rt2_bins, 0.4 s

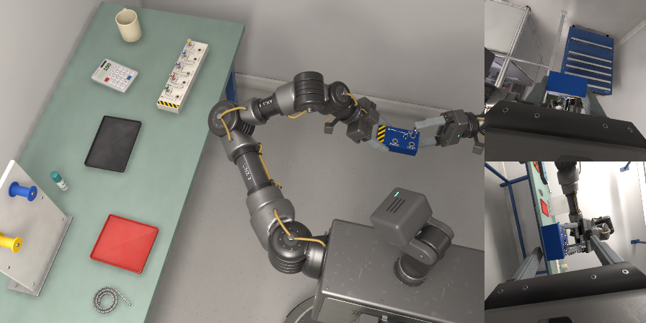R 471 -1 284, -40 92 -6, -3 5 100, 93. L 456 77 269, 0 -77 -64, 100 0 0, 60. Camera -329 208 1489, 45 16 -88, 25 -97 -5

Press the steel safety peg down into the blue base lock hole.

0 128 129 127 136 131 131 106 128 128 128 128 128 128 139
